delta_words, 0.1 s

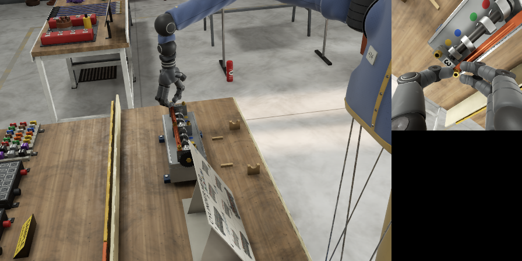R -154 904 1702, 0 100 0, -62 0 -79, 12, tips 0 -18 159, 15 16 160, -15 17 161. Base. Camera 1081, -3 52 85, 100 5 0

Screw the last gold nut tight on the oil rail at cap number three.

R right 1 up 1 away 3 ccw 24 close 1t500500500i500501500m500500500 B500500500
